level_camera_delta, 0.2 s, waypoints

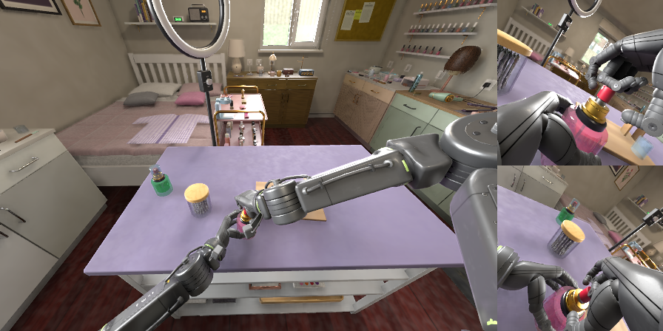R -7 418 288, -5 100 7, -58 -9 81, 27, tips 13 12 91, 13 67 91, 5 36 61, -8 33 56, -18 33 50. L 2 473 303, 91 23 35, 33 10 -94, 56, tips 12 -5 104, 16 -73 105, 3 -73 105, -11 -73 102, -24 -70 92. Base. Camera 521, 0 62 78, 100 0 0

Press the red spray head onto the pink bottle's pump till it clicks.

R500509500498500500501t500500500i500500500m500502508r500500500l500500500 L500499500500500500485t503464493i501518498m501509498r501504500l501505501 B500500500
